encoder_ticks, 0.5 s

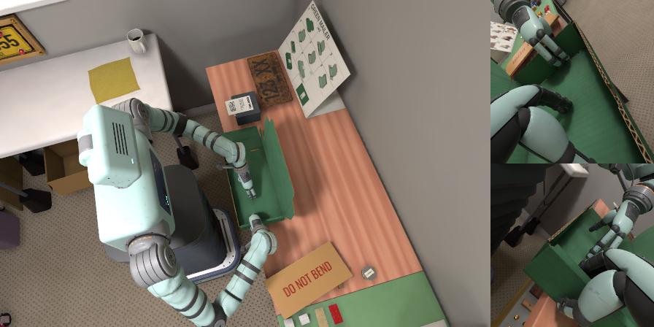R joints 14 39 -35 108 91 -77 -29, 327 -128 877, 0 7 -100, 5 100 7, 10, tips 13 29 103, 18 51 104, 4 52 103. L joints 20 23 -41 106 68 -85 0, 338 34 878, -1 7 -100, -26 96 7, 81, tips 13 11 103, 18 -89 104, 4 -90 105. Torso joints 366. Base. Camera 278 -418 2202, 6 39 -92, 96 -27 -5
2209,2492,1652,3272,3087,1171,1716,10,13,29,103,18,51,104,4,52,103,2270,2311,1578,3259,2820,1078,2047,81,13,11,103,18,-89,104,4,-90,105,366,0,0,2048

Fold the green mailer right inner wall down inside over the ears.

2134,2472,1740,3198,3292,1233,1454,0,16,53,92,17,38,98,4,48,101,2279,2307,1565,3236,2818,1054,2063,73,13,10,103,19,-90,104,4,-74,108,365,0,0,2048
